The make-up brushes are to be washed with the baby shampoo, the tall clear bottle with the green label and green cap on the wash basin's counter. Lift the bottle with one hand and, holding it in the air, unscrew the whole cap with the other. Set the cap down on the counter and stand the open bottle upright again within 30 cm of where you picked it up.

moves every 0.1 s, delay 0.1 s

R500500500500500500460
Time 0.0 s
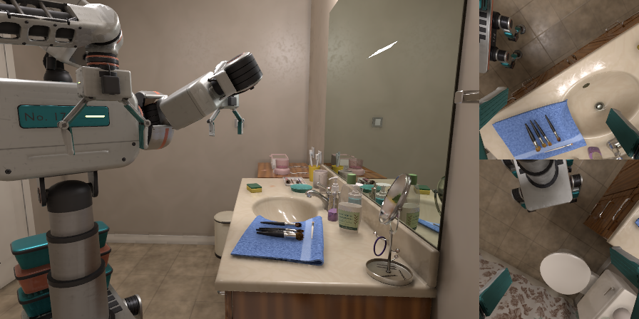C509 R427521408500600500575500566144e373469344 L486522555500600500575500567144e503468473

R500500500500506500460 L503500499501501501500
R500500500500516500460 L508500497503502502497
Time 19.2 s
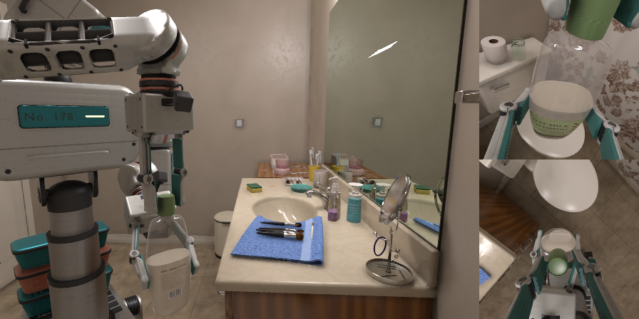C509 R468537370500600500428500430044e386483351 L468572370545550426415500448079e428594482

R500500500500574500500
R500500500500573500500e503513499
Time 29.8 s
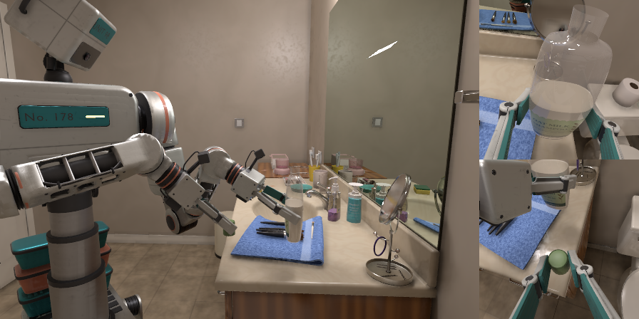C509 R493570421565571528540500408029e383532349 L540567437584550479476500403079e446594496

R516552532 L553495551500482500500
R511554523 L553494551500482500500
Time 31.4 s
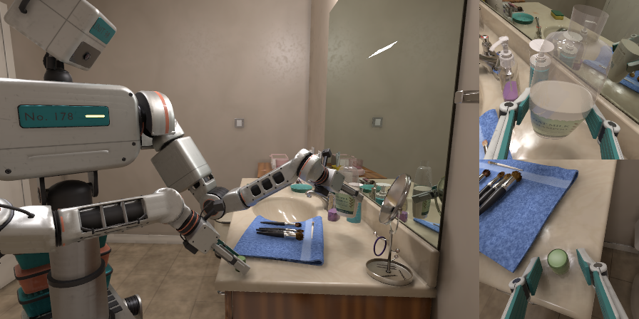C509 R499602433565571528539500408058e386550368 L596572492568550554562500421079e480576487

L514532517500482499500
L510534513500489499500
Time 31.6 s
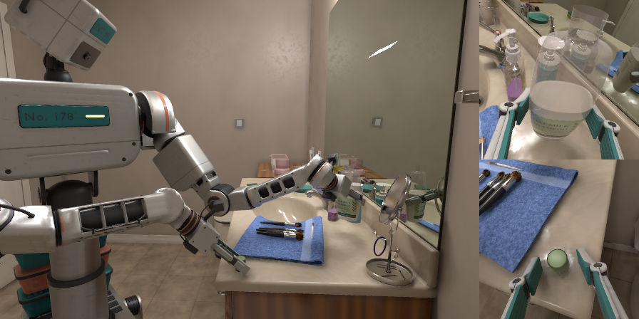C509 R499602433565571528539500408058e386550368 L598577495560550562572500430079e484573484

L507534509e506497506
L504528504e502501507
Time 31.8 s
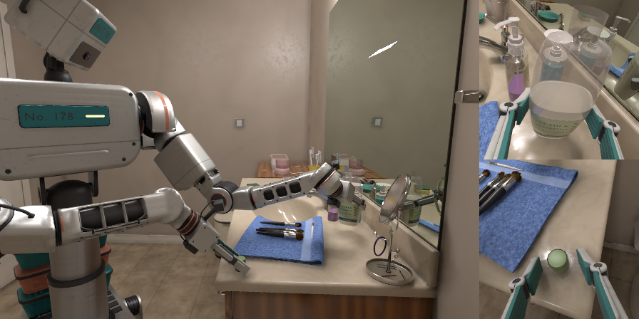C509 R499602433565571528539500408058e386550368 L600583498556550566576500435079e486570484

L501521502e500503506
L500512500500500500500
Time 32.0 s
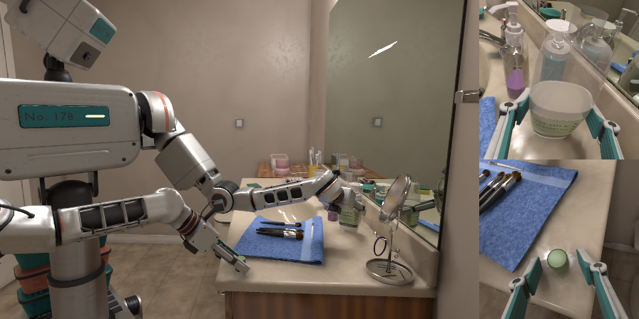C509 R499602433565571528539500408058e386550368 L601587498556550566576500435079e487570485

hold
hold
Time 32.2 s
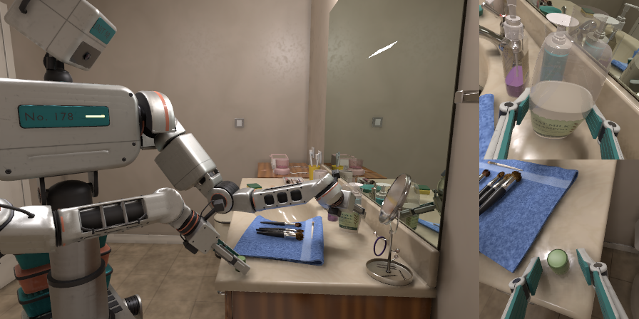C509 R499602433565571528539500408058e386550368 L601589499556550566576500435079e487571486

hold
L499502500499500501535
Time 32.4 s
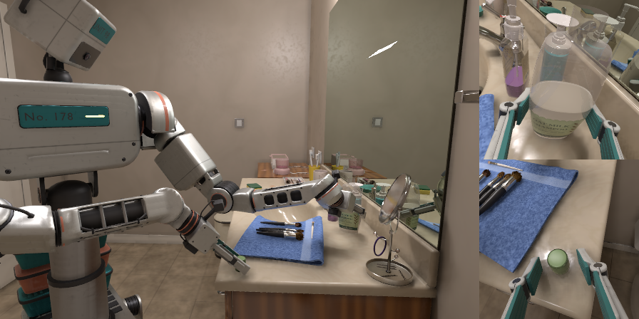C509 R499602433565571528539500408058e386550368 L601589498556549566576500435079e487570486

hold
hold
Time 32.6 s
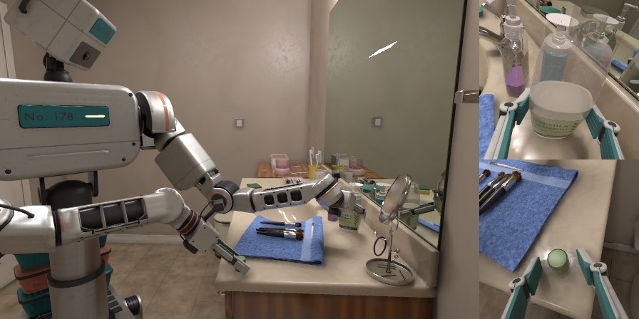C509 R499602433565571528539500408058e386550368 L601589498556550566576500435079e487570486

L500501500500500500500
hold
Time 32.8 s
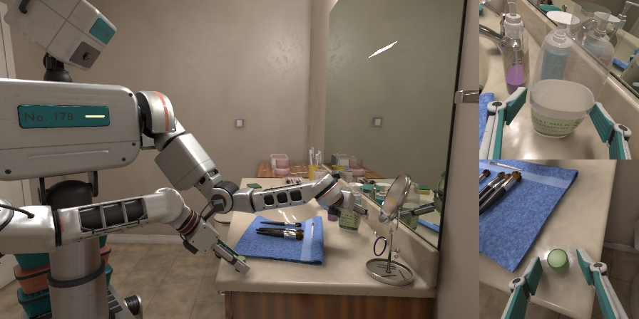C509 R499602433565571528539500408058e386550368 L600590498556550566576500435112e487571486

hold
R499499500 L500499500
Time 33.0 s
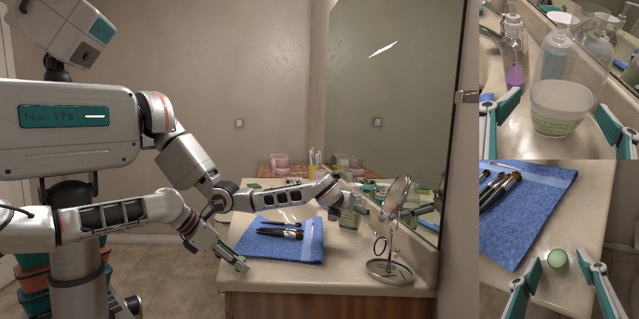C509 R499602433565571528539500408058e386550368 L601590498556550566576500435114e487571486

R497495499 L498493498
R493488497 L496485496
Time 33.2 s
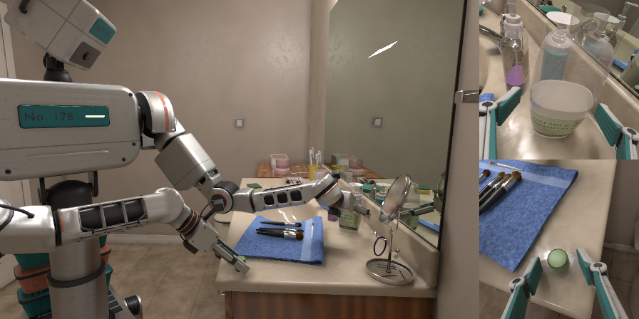C509 R499602433565571528539500408058e386550368 L601589498556550566576500435114e487571486

R488478494 L493472491
R482469492 L490461487
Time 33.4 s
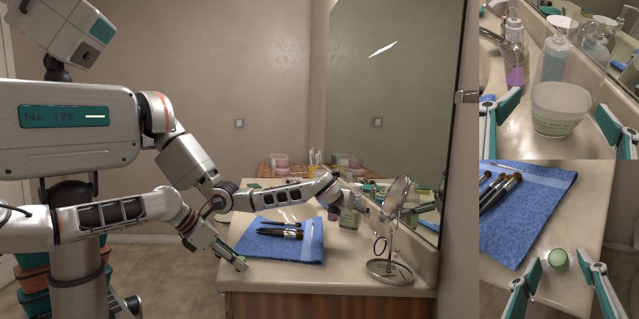C509 R498600432565571528539500408058e386550366 L600587498556550566576500435114e486571485

R476461491 L485450482
R471456491 L481444478
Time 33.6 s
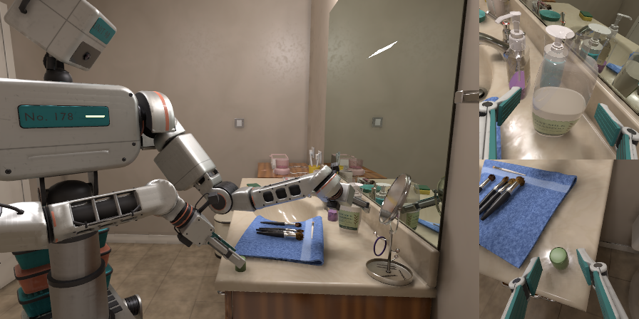C509 R495595431565570528539500408058e385548363 L598581496556550566576500435114e486570483

R466454492 L476442472e498491472
R463454492 L472444468
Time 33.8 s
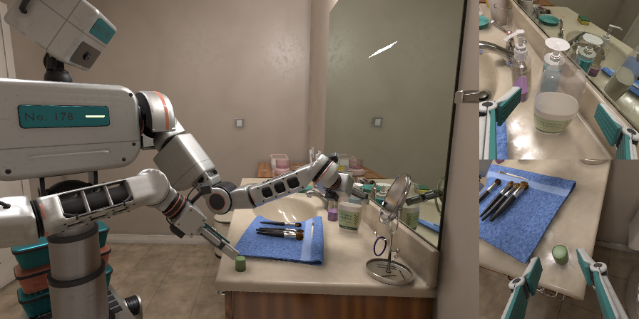C509 R490588430565570528539500408058e383545358 L595572492556550566576500435114e486570480

R463458494 L472450467
R465464495 L473458469
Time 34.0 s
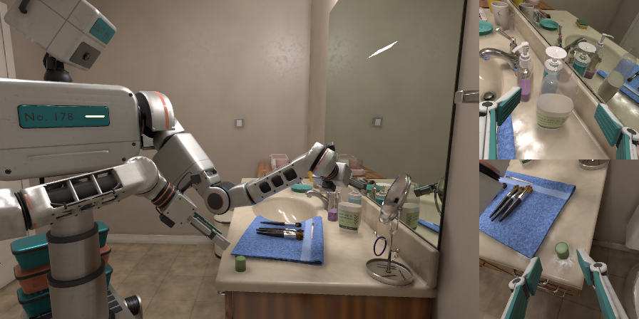C509 R484580428566570528539500408058e381542353 L591563487556550566576500435114e485568475

R473473497 L479468476
R481480498 L485478482
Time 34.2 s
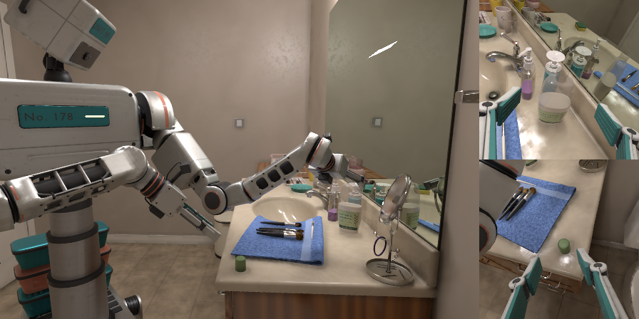C509 R479575428566570528539500408058e379539349 L587556482556550565576500435114e484567470

R489489499 L492487490
hold
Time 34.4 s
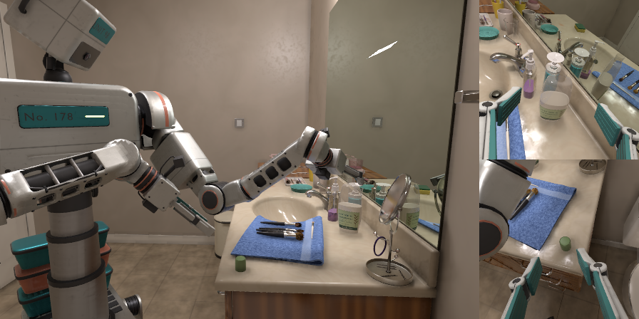C509 R476572427565570528539500408058e378537347 L584553479556550566576500435114e483565466

hold
hold
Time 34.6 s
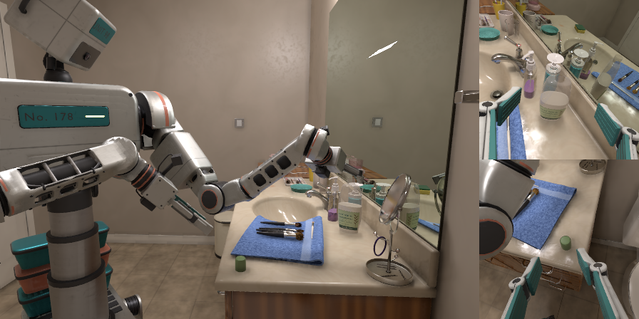C509 R475571427565570528539500408058e377536346 L584552478556550566576500435114e483565465

hold
hold
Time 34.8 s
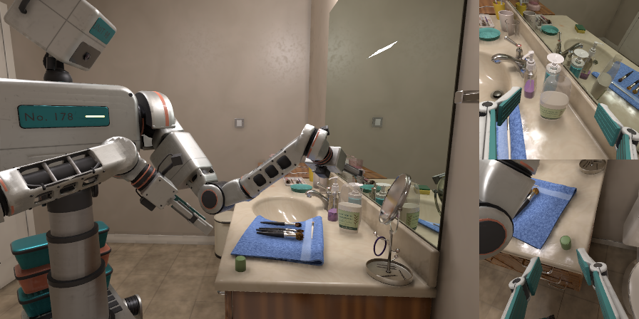C509 R475571427565570528539500408058e377536346 L584552478556550566576500435114e483565464

hold
hold
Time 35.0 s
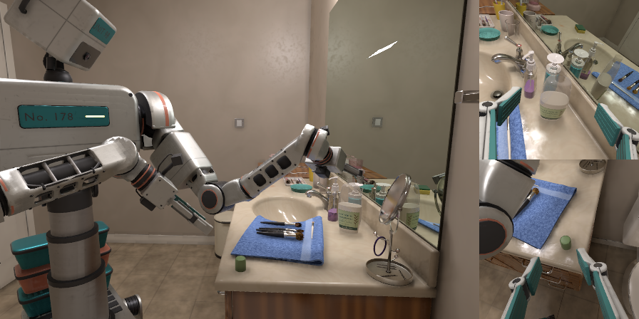C509 R475571427565571528539500408058e377536346 L584552478556550566576500435114e483565464

hold
hold
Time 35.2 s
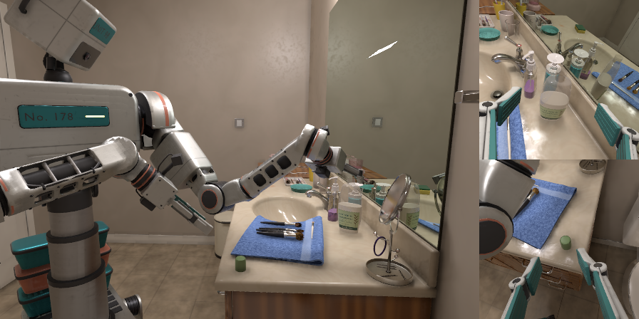C509 R475571427565571528539500408058e377536346 L584552478556550566576500435114e483565464

hold
hold
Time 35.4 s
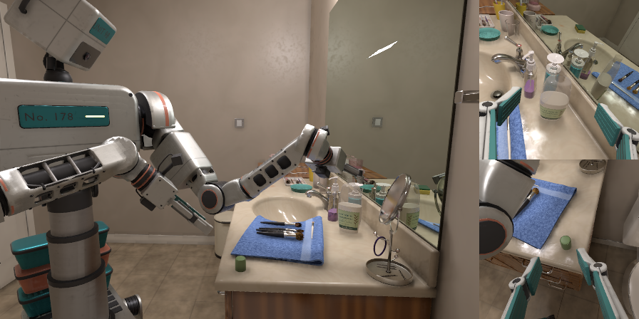C509 R475571427565571528539500408058e377536346 L584552478556550566576500435114e483565464

done
